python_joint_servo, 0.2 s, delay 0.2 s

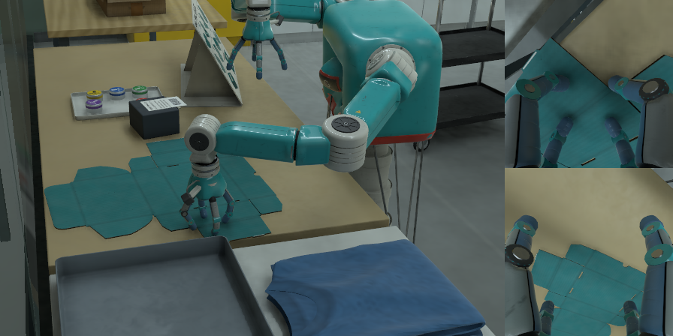R joints 100 11 -49 88 94 -113 8, 348 62 1029, 0 0 -100, 0 100 0, 126, tips 0 -73 123, 72 0 123, 0 72 123, -72 0 123. L joints 48 71 -40 79 -98 94 32, 484 495 815, -5 -2 -100, 95 30 -6, 58, tips 0 36 123, 36 0 122, 0 -35 123, -35 0 122. Torso joints 353. Base. Camera 511 1844 1629, -8 -89 -45, -100 8 2
right.servo_j([1.751, 0.197, -0.852, 1.533, 1.639, -1.981, 0.145])
right.gripper.move(0.126)
right.move_thumb(0.000, -0.073, 0.123)
right.move_index(0.072, 0.000, 0.123)
right.move_middle(0.000, 0.072, 0.123)
right.move_ring(-0.072, 0.000, 0.123)
left.servo_j([0.845, 1.241, -0.692, 1.384, -1.711, 1.641, 0.564])
left.gripper.move(0.058)
left.move_thumb(0.000, 0.036, 0.123)
left.move_index(0.036, 0.000, 0.122)
left.move_middle(0.000, -0.035, 0.123)
left.move_ring(-0.035, 0.000, 0.122)
torso.move(0.353)
base.move(0.000, 0.000, 0.000)

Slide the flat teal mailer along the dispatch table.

right.servo_j([1.753, 0.195, -0.852, 1.526, 1.638, -1.981, 0.141])
left.servo_j([0.736, 1.326, -0.668, 1.599, -1.657, 1.625, 0.665])
left.move_index(0.036, 0.000, 0.124)
left.move_middle(0.000, -0.036, 0.123)
left.move_ring(-0.036, 0.000, 0.124)
